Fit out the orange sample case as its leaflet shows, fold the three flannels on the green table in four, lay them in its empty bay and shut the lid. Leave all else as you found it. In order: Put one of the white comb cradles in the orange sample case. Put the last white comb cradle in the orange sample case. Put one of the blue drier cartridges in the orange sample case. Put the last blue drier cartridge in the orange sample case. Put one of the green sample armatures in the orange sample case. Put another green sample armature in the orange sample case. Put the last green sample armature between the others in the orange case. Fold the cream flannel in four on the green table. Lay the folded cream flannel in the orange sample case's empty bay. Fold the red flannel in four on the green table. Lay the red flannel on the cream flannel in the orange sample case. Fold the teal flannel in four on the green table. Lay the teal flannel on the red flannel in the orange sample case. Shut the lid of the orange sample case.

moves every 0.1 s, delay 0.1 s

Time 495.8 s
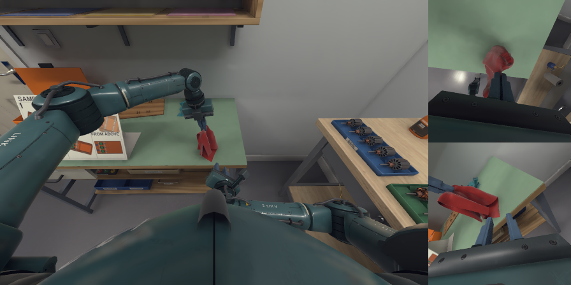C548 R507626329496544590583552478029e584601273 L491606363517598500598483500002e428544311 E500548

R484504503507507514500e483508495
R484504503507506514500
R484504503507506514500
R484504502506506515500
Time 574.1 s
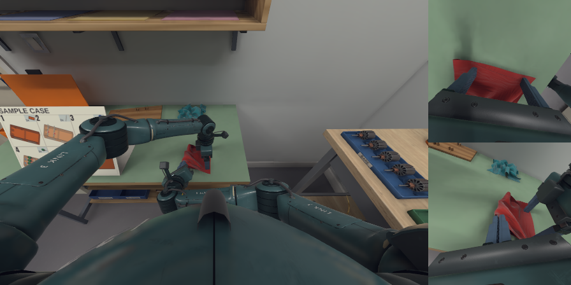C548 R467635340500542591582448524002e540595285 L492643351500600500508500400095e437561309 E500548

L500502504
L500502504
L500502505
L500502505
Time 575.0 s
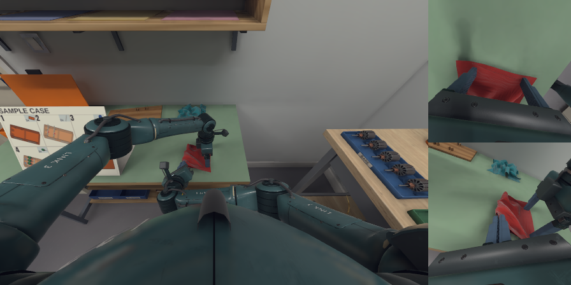C548 R467635340500542591582448524002e539595285 L493643354500600499508499400095e439562309 E500548

L499490501
L500486500
L500485500e496488503
L500485500
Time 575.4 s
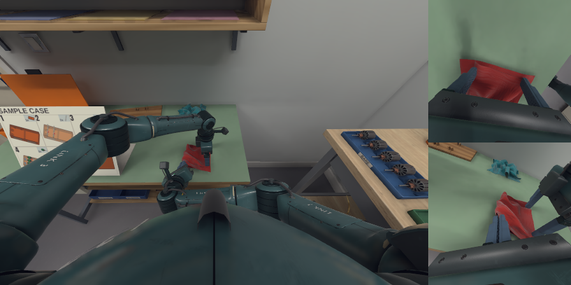C548 R467635340500542591582448524002e540595285 L492640354500600500508500400095e437560309 E500548

R500499500 L500485501500499500494
L498488501499494499500
R500498500501500500500 L494491503498488499489
R500498500502500501500 L492492504497484499500
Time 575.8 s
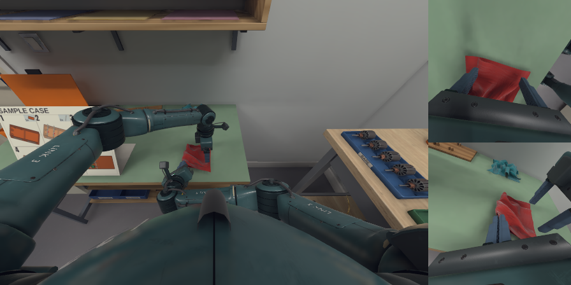C548 R467634340500542591582448524002e540594285 L492633354501600499514499401085e435556310 E500548

R500498500502500501500 L492492505497483499494
R500498500502500501500e500498502 L493492505498483499500
R500498500502501501500e499498502 L493493504498484499495
R501498500502501501500 L493493504498484499500
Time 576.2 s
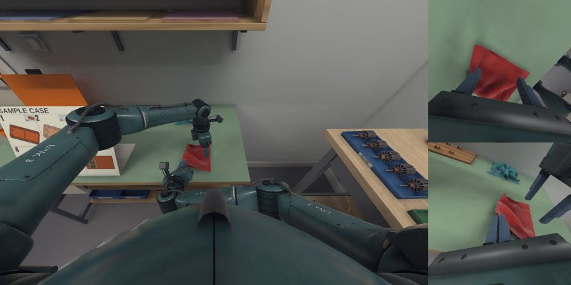C548 R467633340500539592583449522002e540594286 L489630356503600496537495407073e433555310 E500548

R501498499502501501500 L493492504497484499494
R501498499502500501500 L493492504497484499500
R500498500502500501500 L493492504497483499494
R500498500502500501500 L493492505498483499500
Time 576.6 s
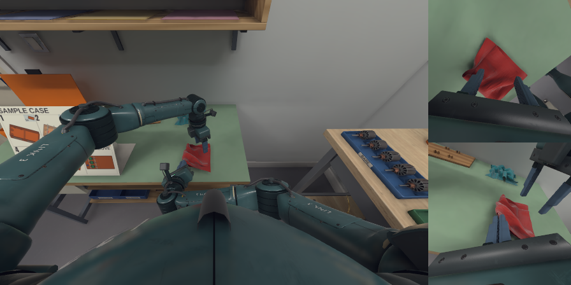C548 R467633340500537593584450520002e540594286 L486627357505600493555491417066e432554310 E500548

R500497500502501501500 L493492504498484498500e494494501
R501498500502501501500 L490496502497484499500
R500498500502500501500 L487499500496483499495
R500499500502500501500 L487502499495482498500
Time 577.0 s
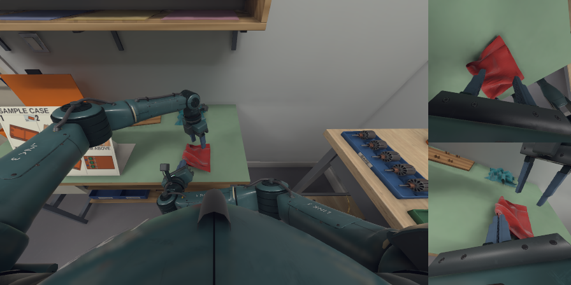C548 R467632340500534594585450518002e540594285 L483624359509599491573487433060e429552310 E500548

R500498500 L486502499495482498500
R501499499502500500500 L486502499495482499500
R501498499502500501500 L486501499495482499496
L487501499495482498500
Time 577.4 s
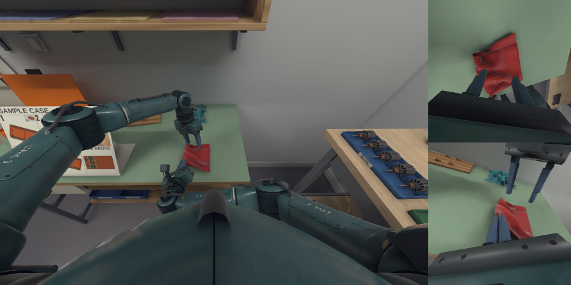C548 R467631340500531595585451517002e540595285 L476625359515598486589481458051e423554308 E500548

R500498500501501501500 L486501499495482498500
R500498500502501501500 L486501499495482499500
L486501499495482499495
R501499500502500500500 L486501499495482499500e488499496
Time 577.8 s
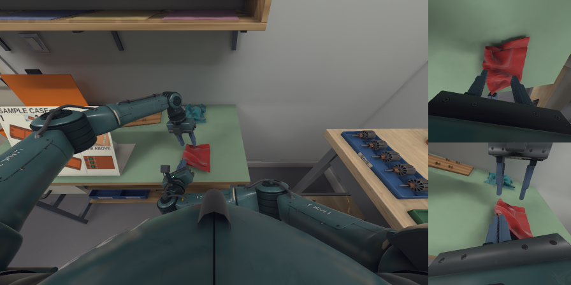C548 R468630340500529596586452515002e540595285 L471625358521596484596476484047e418555306 E500548

R501499500502500500500 L487501500495483499500
L492500500497489499500
hold
hold
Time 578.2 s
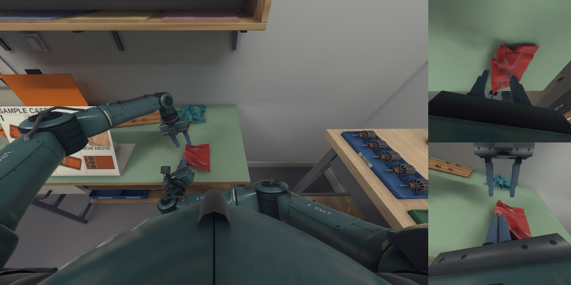C548 R468630340500528596586452514002e540595285 L466626358526595483597475504046e415555305 E500548

hold
L500504498500500499503
L499508496500500499506
L498510495500500499500
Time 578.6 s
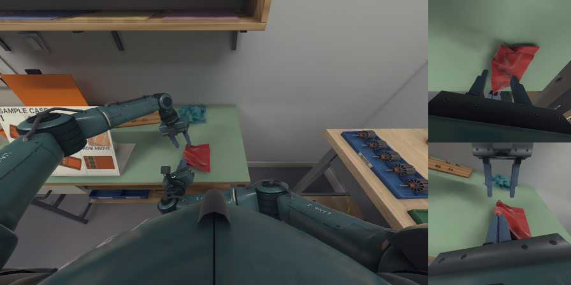C548 R468630340500528596586452514002e540595285 L466627357527595483596474505052e414556304 E500548

L499509495500500498500
L499508495
L499509495
L500508497500500499500
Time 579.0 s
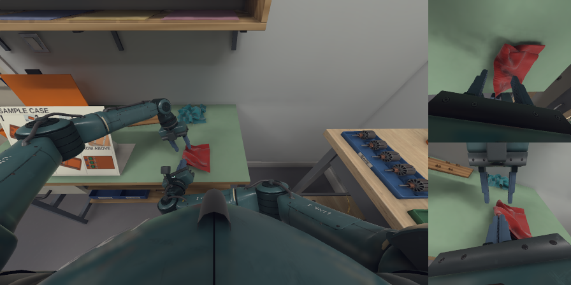C548 R468630340500528596586452514002e540595285 L466631355529594483596472505052e412558303 E500548

L501508498500500499503
L502507499
L503508499
L503508499500500499500
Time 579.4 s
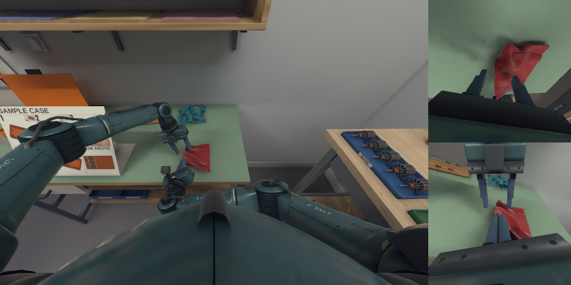C548 R468630340500528596586452514002e540595285 L466634355529594483596471505055e413560303 E500548

L502507499
L502507500
L502507500
L502508499
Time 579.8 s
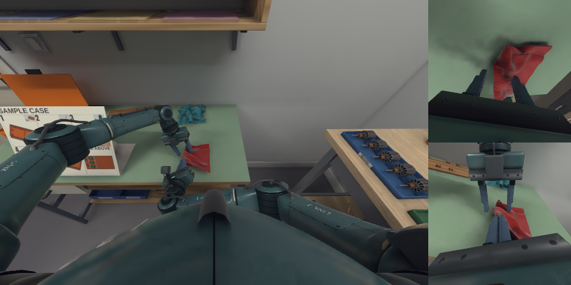C548 R468630340500528596586452514002e540595285 L467637354530594483595470505055e414562303 E500548

L502507499
L501504500500500499500
L500501500
L500500500
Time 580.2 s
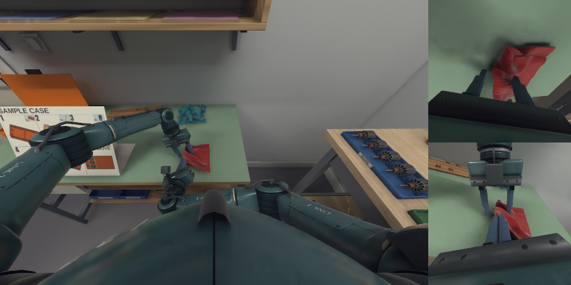C548 R468630340500528596586452514002e540595285 L468639354531594483595469505055e414563303 E500548

hold
L500500500500500500493
L500500500
hold
hold
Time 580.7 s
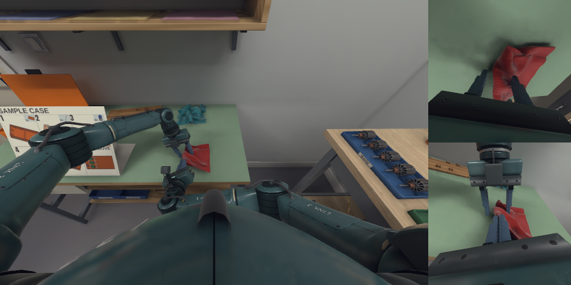C548 R468630340500528596586452514002e540595285 L468639354531594483595469505048e414563302 E500548

L500500500500500500494
hold
L500500500500500500493
hold
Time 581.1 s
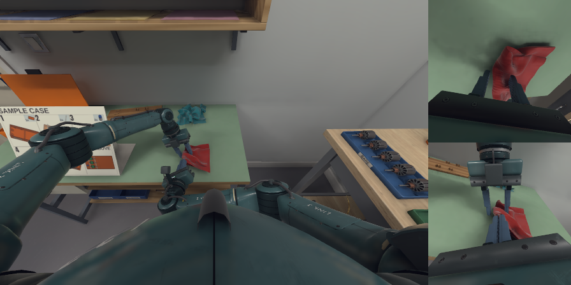C548 R468630340500528596586452514002e540595285 L468639354531594483595469505038e414563302 E500548

L500500500500500500494
hold
hold
hold
L501500500500500500494
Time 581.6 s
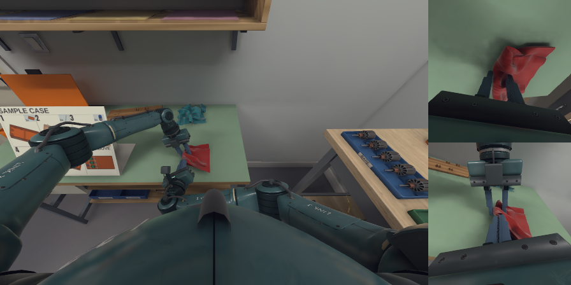C548 R468630340500528596586452514002e540595285 L468639354531594483595469505029e414563302 E500548

hold
hold
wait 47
L500500500500500500493
hold
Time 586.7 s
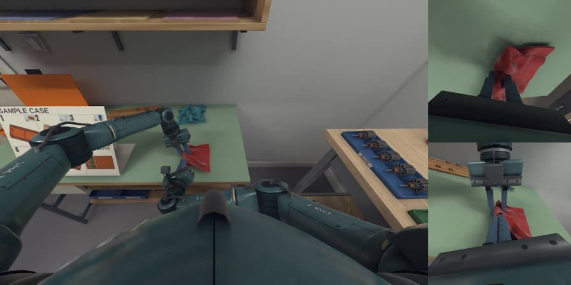C548 R468630340500528596586452514002e540595285 L468639354531594483595469505023e415563303 E500548

hold
hold
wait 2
L500501500500500500492
L500501500500500500492
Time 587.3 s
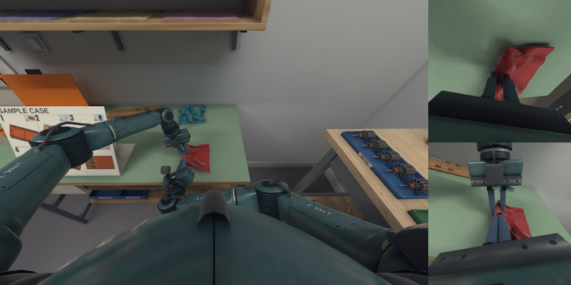C548 R468630340500528596586452514002e540595285 L468639354531594483595469505012e415563303 E500548

L500500500
L500500500500500500495
hold
hold
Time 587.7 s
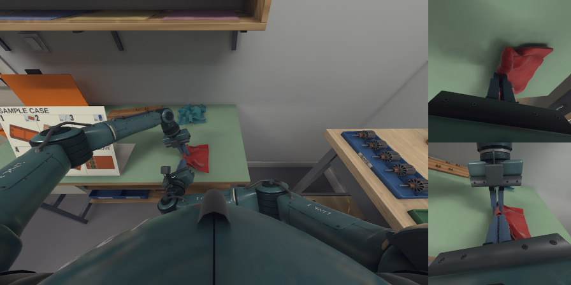C548 R468630340500528596586452514002e540595285 L468639354531594483595469505004e415563303 E500548

hold
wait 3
R500499499500500500510
R500499499500500500511
R500500499
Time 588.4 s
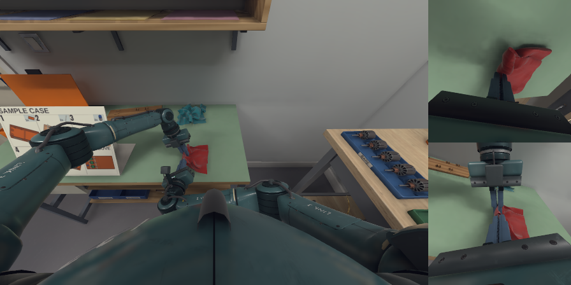C548 R468630340500528596586452514006e540595285 L468639354531594483595469505004e415563303 E500548

hold
hold
R500500499500500500507
hold
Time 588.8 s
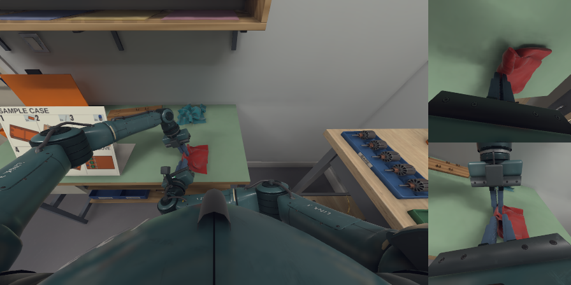C548 R468630339500528596586452514020e540595285 L468639354531594483595469505004e415563302 E500548

R500500498
R501499491499500500500
R503498483499500500503
R504497480499500500500
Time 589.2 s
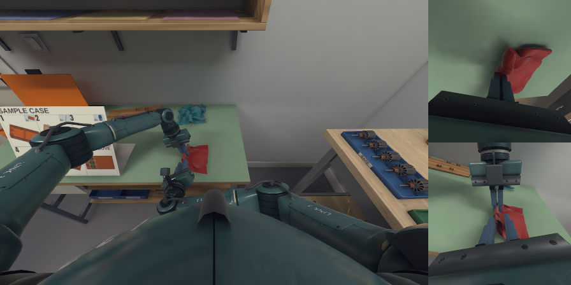C548 R468629336500528596587452514023e541596284 L468639354531594483595469505004e415563302 E500548

R503497480498500500500
R503497480e503502498
R505497481498500500503 L500499500
R515496486495500499500 L501497500501500501500
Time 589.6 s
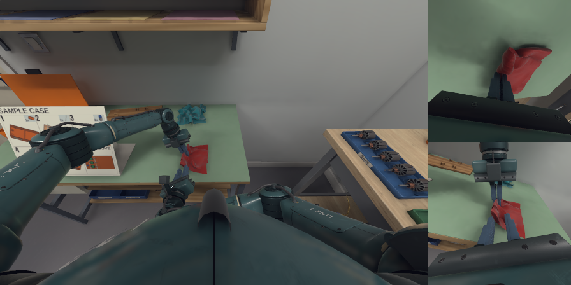C548 R469628328500530595587452516026e543597283 L468639354531594483595469505004e415564302 E500548

R525497491492499497500 L503494500502500501500
R531497494491498496500 L504492500502501501500
R531497495491498496500 L504491500502500501500
R531497495490499497500e532496507 L503491500502500501500
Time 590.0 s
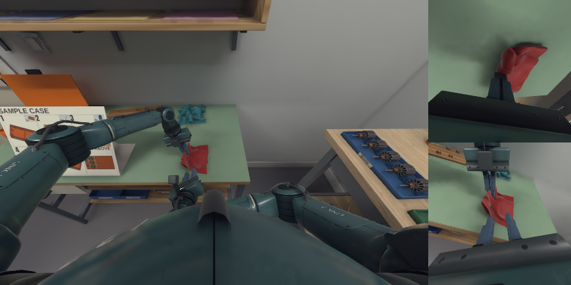C548 R481627324499542591584451524026e555598285 L469636354530594486595471504004e413562303 E500548

R531497494490499497503e531494506 L503492500502500501500e498491502
R531496494491498497500e531494504 L504492501502500501500
R532496494491498496500 L504491501502500501500
R532497494491498496500 L504492500502500501500
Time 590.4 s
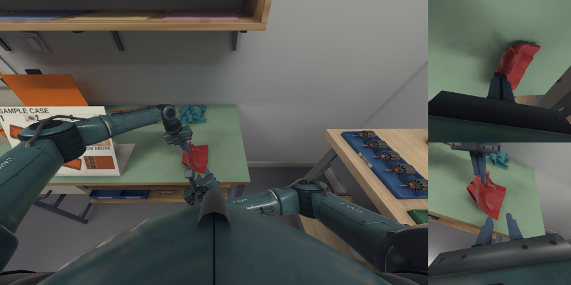C548 R493625322499553585581451532029e565596286 L471633354529595488596472504004e413559303 E500548

R531497495490498496500 L503492500502500501500
R533497496489496495500 L504492500
R536495498488494495503e539482502 L504492500501500501500
R537495499487493495500e541477502 L505492500502501501500
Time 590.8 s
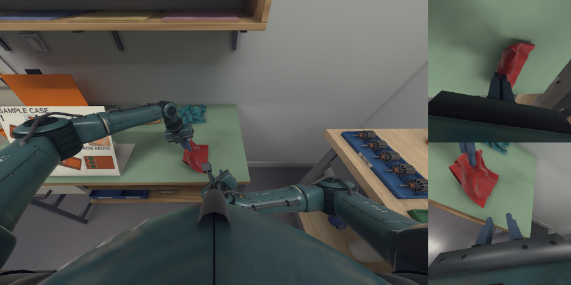C548 R508623320498567574575452545031e584590286 L473629354527596491596473503004e412557304 E500548

R537495499486492494500 L505492500
R537495498486492494500 L504492500502500501500
R538494498487492494500 L504492500
R538494498487492494500 L504492500502500501500
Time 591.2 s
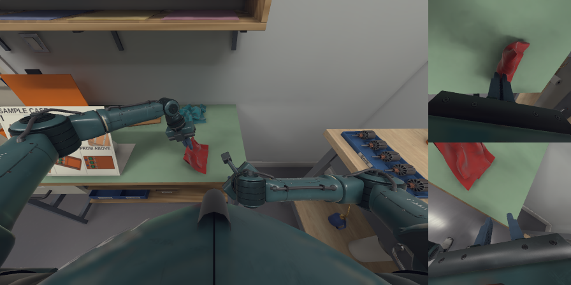C548 R524621319497581559565457562032e601580285 L474626354526596493597474501004e412555304 E500548

R537494498487492494503 L505492500
R537494498486493495500 L505492500502500501500
R538494498486492495504 L504492501
R538494497487492494500 L504492501502500501500
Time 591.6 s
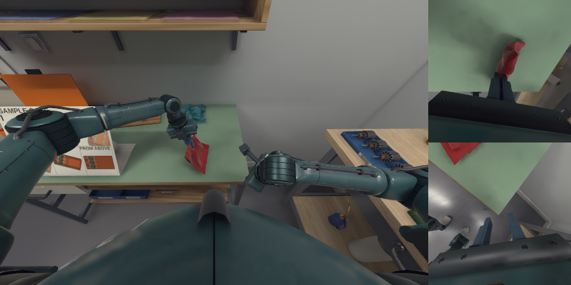C548 R540619318497591542554466577036e614569279 L476623354525597495597475501004e412553304 E500548

R538494497487492494500 L504492500
R538493494488491496500e524472480 L504492500501500500500
R537493491490490498500 L503493501
R536493488491489498500 L503493501501500500500
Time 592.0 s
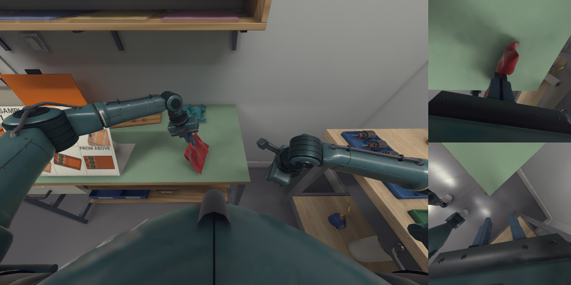C548 R556616316499596526541477588036e625557270 L478620354524597497597476501004e412552305 E500548

R536493488492489498503 L503493500
R536494488492489498500 L502494500501500499500
R537494488491489498500 L502494501501500499500
R537493489491489498500 L502493501501500499500
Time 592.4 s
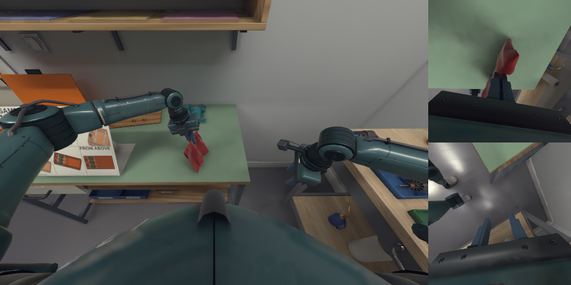C548 R571613311498599514526487596039e631549258 L479617354525597498597475500004e412551305 E500548

R537493489491489498503 L503493501501500500500
R537493488491489498500 L502493501501500500500
R535493489492490498500 L502493501
R522495493495494499500 L501496500501500499500
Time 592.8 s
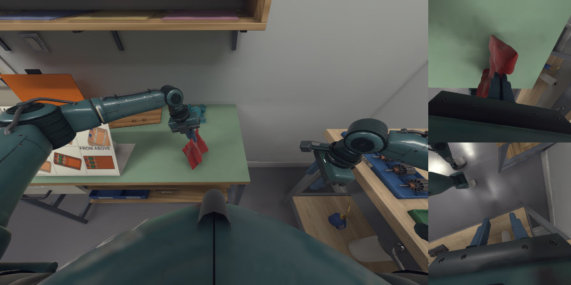C548 R584610306499600503513497599042e634544251 L480614355525597499597475500004e412550305 E500548

L501499500
R501500500
hold
hold
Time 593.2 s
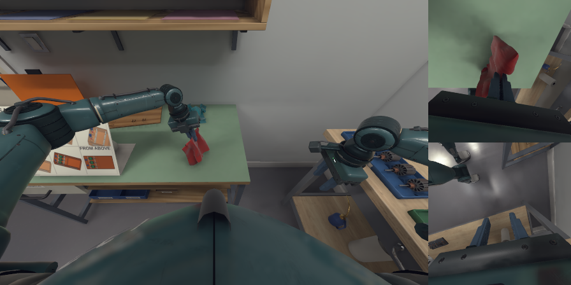C548 R588609305500600500509500600042e635543247 L480614355526596500596474500004e411549305 E500548

hold
hold
hold
hold
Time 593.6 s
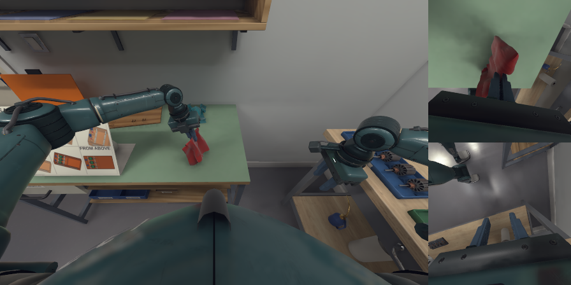C548 R588609305500600500509500600042e635543247 L480614355526597500597474500004e411549305 E500548

hold
hold
hold
hold
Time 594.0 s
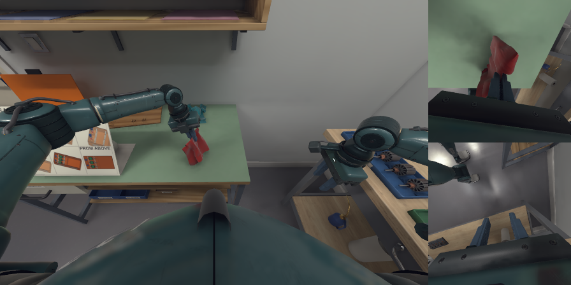C548 R588609305500600500509500600042e635543248 L480614355526597500597474500004e411549305 E500548

hold
hold
hold
L499494503501500500500
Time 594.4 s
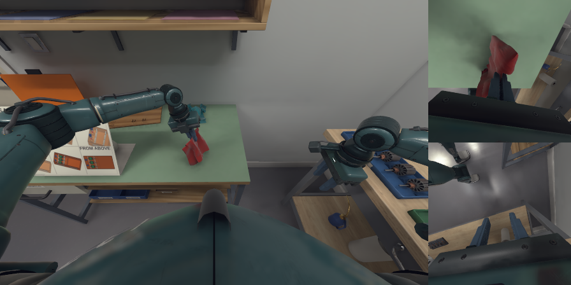C548 R588609305500600500509500600042e635543248 L480614355526597500597474500004e411549305 E500548

L498489505502500499500
L497486506503500498500e495492499
L497487506502500497500e495491499
L498487507502500497500e496493499
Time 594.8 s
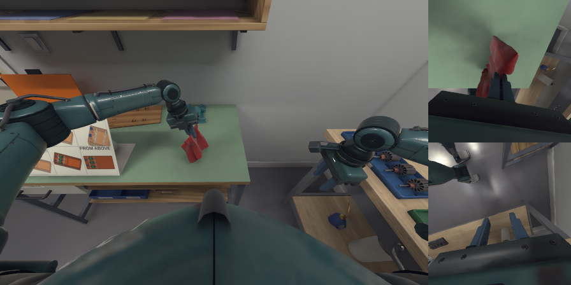C548 R588609305500600500509500600042e635543248 L479609357529596503596472499004e410547304 E500548

L498487507502500498500e497496499
L498488509503500498500
L497489511503500498500
L497490512502500498500
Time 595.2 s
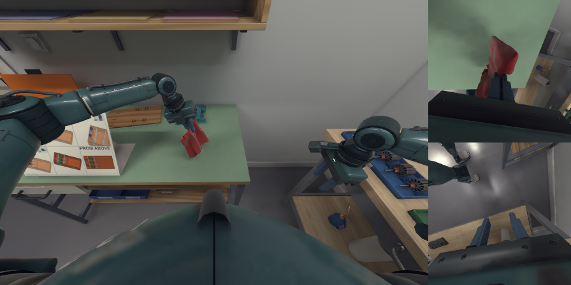C548 R588609305500600500509500600042e635543248 L478604360531595506595469498004e409545304 E500548

L497489512502500498500
L498489512503500499500
L498490511503500499500
L499494507
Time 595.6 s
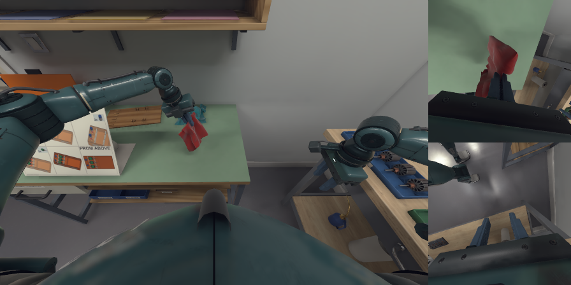C548 R588609305500600500509500600042e635543247 L477599366533594510594467497004e409544304 E500548

hold
hold
hold
hold
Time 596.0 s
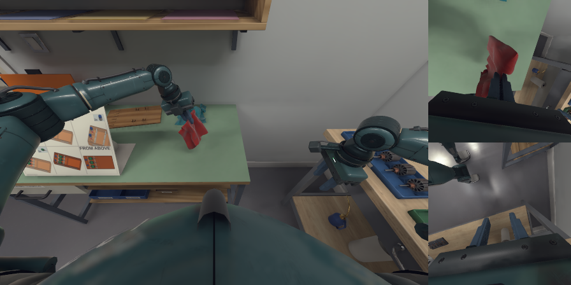C548 R588609305500600500509500600042e635543247 L477599367534594510594467497004e409544305 E500548

hold
hold
hold
hold
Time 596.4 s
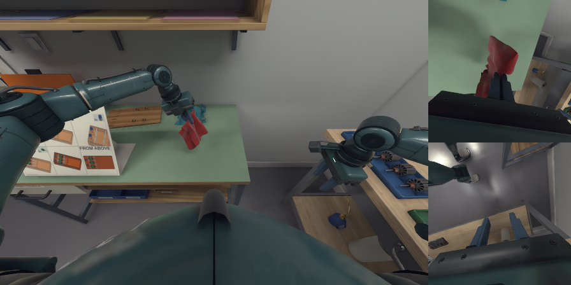C548 R588609305500600500509500600042e635543247 L477599366534594510594467497004e409544305 E500548

hold
B504502500
B515507500
B530514500
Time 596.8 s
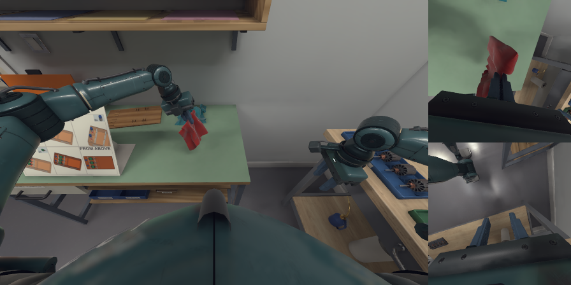C548 R588609305500600500509500600042e635543247 L477599367533594510594467497004e409544305 E500548

B543520501
B551524501
B555525501
B554525501
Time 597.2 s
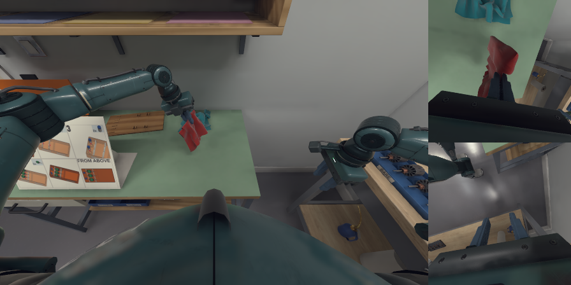C548 R588609305500600500509500600042e636543245 L477599367533594510594467497004e411544302 E500548

B548522501
R500500499 B538518500
B525511500
B511505500
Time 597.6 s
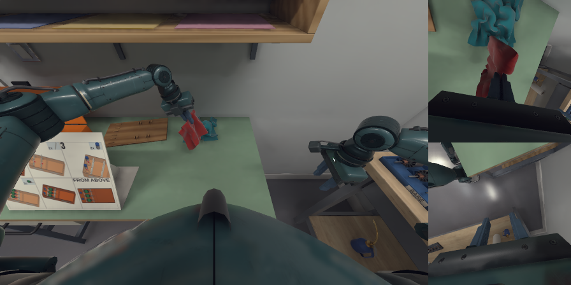C548 R588609305500600499509501600042e636543245 L477599366534594510594466497004e410544302 E500548

B502502500
B499503500
B499506500
B500509500
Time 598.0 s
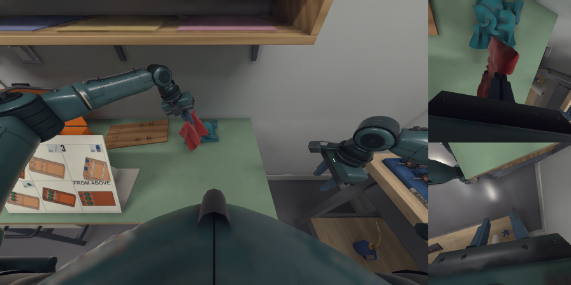C548 R588609305500600500509500600042e635543248 L477599367533594510594467497004e409544305 E500548

B500512500
B501515500
B501518500
B501520500
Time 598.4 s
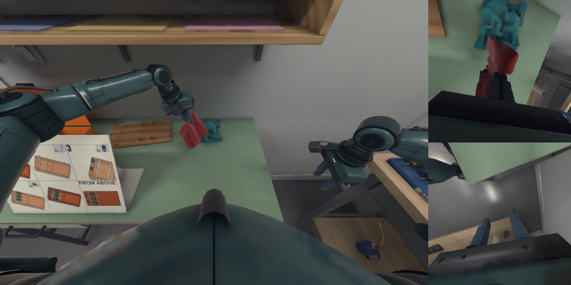C548 R588609305500600500509500600042e635543248 L477599366533594510594467497004e409544305 E500548

B500523500
B500525500
B500527500
B500529500
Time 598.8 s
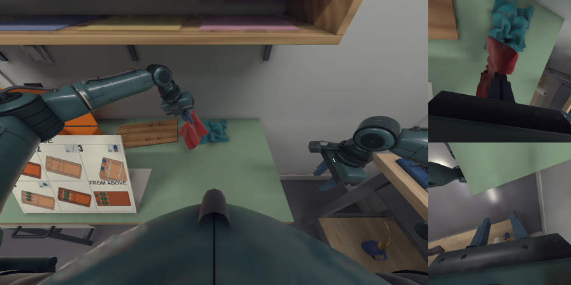C548 R588609305500600500509500600042e636543248 L477599366534594510594467497004e411544305 E500548

B500531500
B500533501
B500535501
B500536500
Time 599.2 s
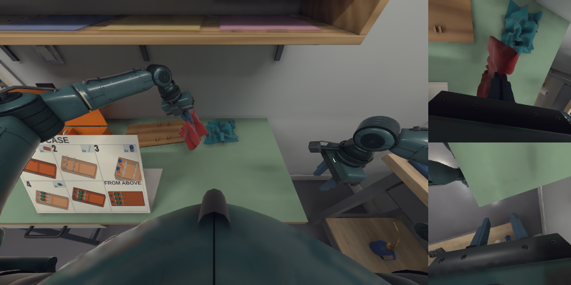C548 R588609305500600500509500600042e636543247 L477599366533594510594467497004e411544305 E500548

B500537500
B500539500
B500539500
B500540500
